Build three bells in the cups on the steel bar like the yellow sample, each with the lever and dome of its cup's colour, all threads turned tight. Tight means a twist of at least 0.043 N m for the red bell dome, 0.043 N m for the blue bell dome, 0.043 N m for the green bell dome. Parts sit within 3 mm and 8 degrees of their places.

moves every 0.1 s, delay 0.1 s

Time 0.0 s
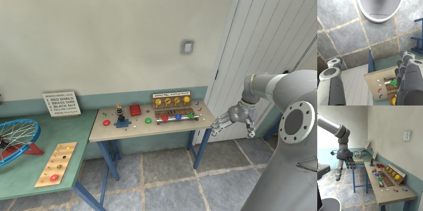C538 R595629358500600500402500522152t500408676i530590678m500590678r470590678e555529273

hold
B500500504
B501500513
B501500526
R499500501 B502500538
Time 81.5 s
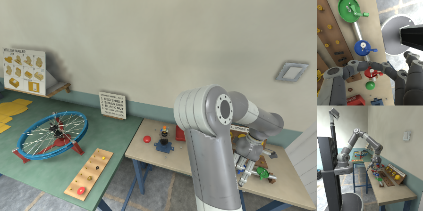C538 R607659330495600493444491417006t500483658i530600673m500513661r470601673e530545305

R556502486500498499500
R550503487500498499500
R541505489500498499500
R530507492
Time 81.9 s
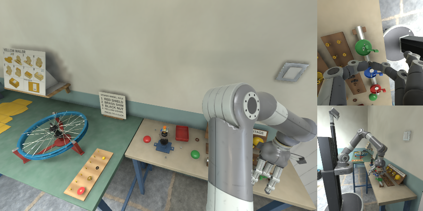C538 R627660324495600493447491416006t500483658i530600673m500513661r470601673e544548311

R518509496501499499500
R507510499
R501508500500500499500
R500505500
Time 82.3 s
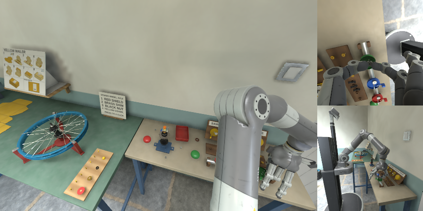C538 R637664322495600493448492415006t500483658i530600673m500513661r470601673e552552314

hold
hold
hold
hold
hold
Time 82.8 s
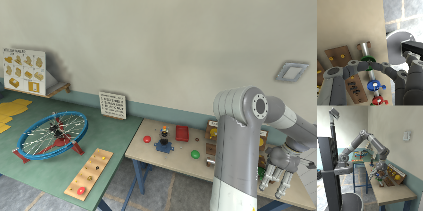C538 R637665322496600493448492415006t500483658i530600673m500513661r470601673e552552315

hold
R500502500
R500505500
R500505500
R500504501
R500503500
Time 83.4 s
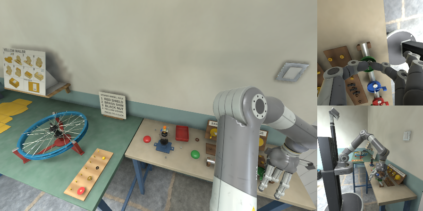C538 R637666322496600493448492415006t500483658i530600673m500513661r470601673e552553315

R500502500
R499501500
R499501500
hold
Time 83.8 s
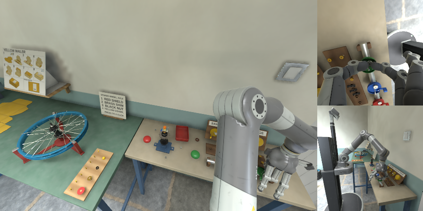C538 R637667322496600493448492415006t500483658i530600673m500513661r470601673e552553316

hold
R500500500
hold
hold
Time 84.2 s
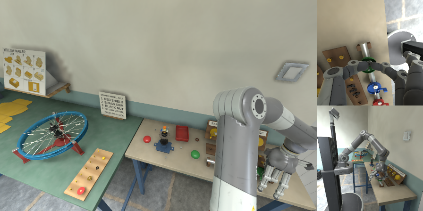C538 R637667322496600493448492415006t500483658i530600673m500513661r470601673e552553316

R500502500
R500503500
R500503500
hold
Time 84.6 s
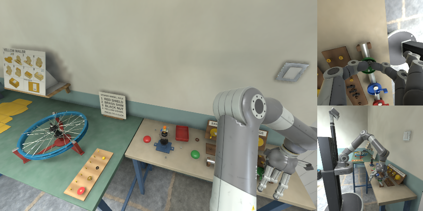C538 R637668322496600493448492415006t500483659i530600673m500513661r470601673e552554316

hold
hold
Rt500505497m500495498
hold
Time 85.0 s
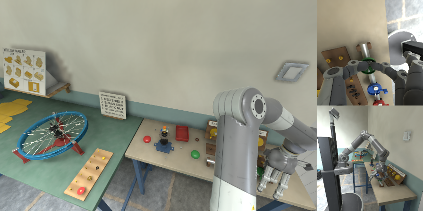C538 R637669322496600493448492415006t500483658i530600673m500513661r470601673e553554316

hold
Rt500502499m500497499
R500499500t500499500m500500499
R499498500501501500500t500498500m500501499
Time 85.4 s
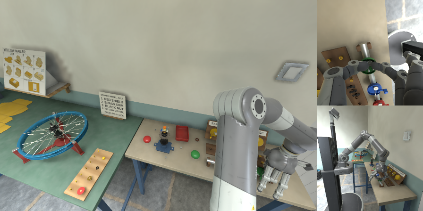C538 R637669322496600493448492415006t500483658i530600673m500513661r470601673e553554316

R499497501501503499500t500496500m500503499
R497496504503510498500i500506497m500505500r500506497
R495496507505518497500t500498500i500513492r500514491
R493498508505522495500i500515491m500502500r500516489
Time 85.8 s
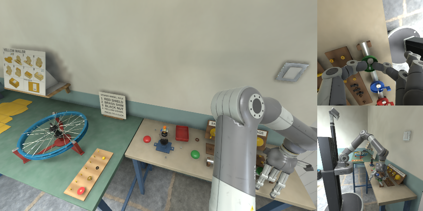C538 R635667324498600498435497424014t500480658i530605670m500517660r470607670e549553316

R493500509505522494500i500514491r500515489
R495501507504516496500i500510493r500510493
R498502502502508498500i500508493r500506495
R500504500t500501500i500506495r500503497
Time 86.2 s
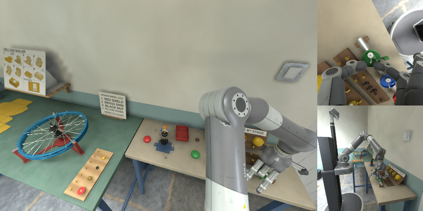C538 R634667326504600503420505441015t500480658i530619661m500518660r470622659e543554317

R500504500r500502498
R500503500500500500500
R499501499
R499501498
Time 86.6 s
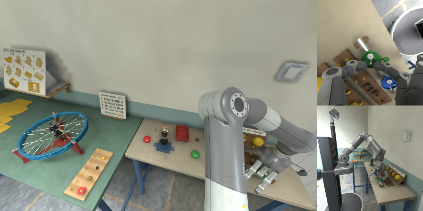C538 R633669326504600503419505442013t500480658i530625657m500517660r470624657e542555318

hold
R500499500
R500498500
R500497500
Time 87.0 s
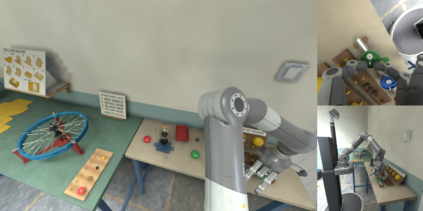C538 R633668326504600503419505442013t500481658i530625657m500517660r470624657e542555318

R500496501
R500496501
R500497500
hold
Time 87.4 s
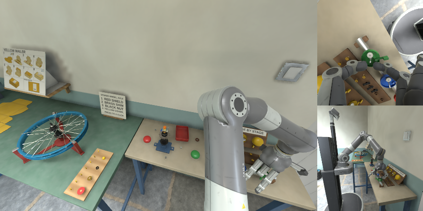C538 R633667326504600503419505442013t500481658i530625657m500518660r470624657e542554317

hold
hold
R500493500m500499500
R500486500500499500500
R497484502500494500500
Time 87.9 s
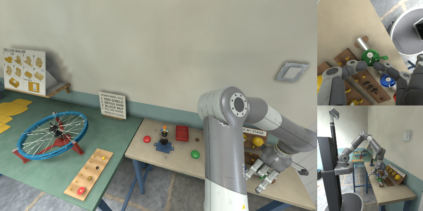C538 R633665326504600503419506442013t500481658i530625657m500517660r470624657e541553316

R495487505499487501500
R490490511498477502500
R486493514497468502500
R483495517497461502500
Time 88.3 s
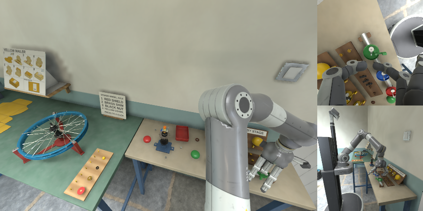C538 R630659330502600502437503422013t500481658i530625657m500517660r470624657e540548310

R482497519497457502500
R481498520496455501500
R480500520496455500500
R480501520496455500500
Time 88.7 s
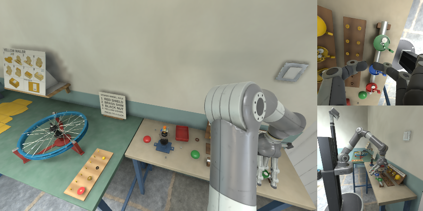C538 R622658338501600497499497400013t500481658i530625657m500517660r470624657e541543304

R480502519496456499500
R480503519496456498500
R480504519497456498500
R480506519497456498500
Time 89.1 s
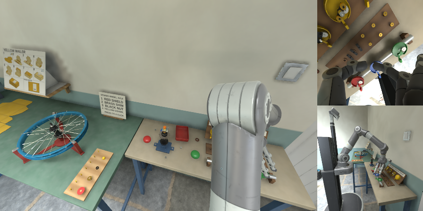C538 R613659346506600493562490423013t500481658i530625657m500517660r470624657e540541300

R480508518498456497500
R481510517499459497500
R484512514499464497500
R488515511500473498500
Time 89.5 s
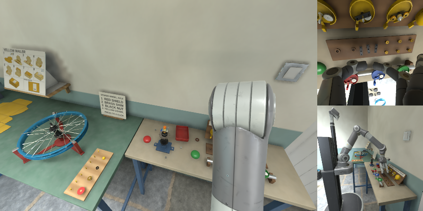C538 R605663354515599496596485476013t500481658i530625657m500517660r470624657e539539298

R491517507500482499500
R496515504501491499500
R499511501501497500500
R500506500
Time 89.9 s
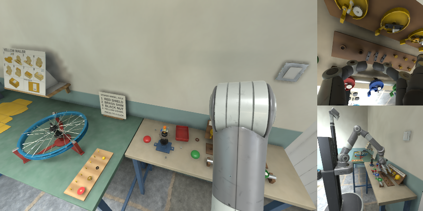C538 R602670357517598500598483500013t500481658i530625657m500517660r470624657e539540299

R500503500
hold
hold
hold
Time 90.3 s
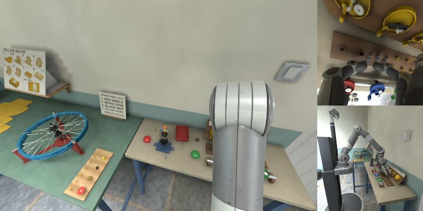C538 R602671357517599500599483500013t500481658i530625657m500517660r470624657e539540300

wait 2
R501505499
R501511499500501499500
R500514499
R499513500
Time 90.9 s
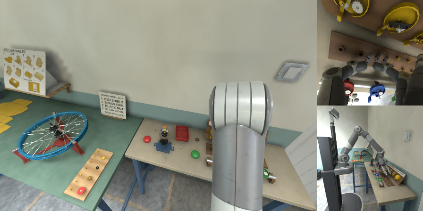C538 R602674357518598500598482499013t500481658i530625657m500517660r470624657e539542302

R500510499
R501507499
R500503500
hold
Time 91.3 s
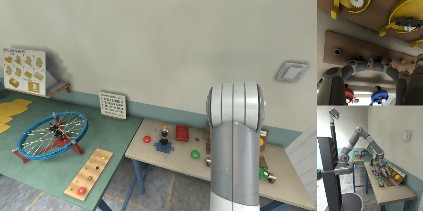C538 R602678357518598500598482499013t500481658i530625657m500517660r470624657e540543304

hold
Rt500504500m500496500
Rt500505500m500495500
Rt500505500m500495500
Rt500504500m500495500
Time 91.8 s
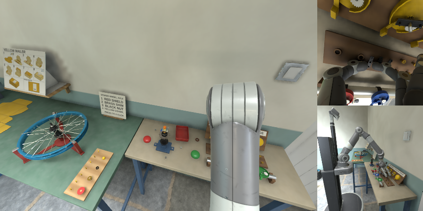C538 R602678357518598500598482499006t500484658i530625657m500513660r470624657e540543304

Rt500504500m500495500
Rt500499499m500499499
Rt500500498i500498502m500496497r500498502
Rt500501498i500493506m500495496r500493506
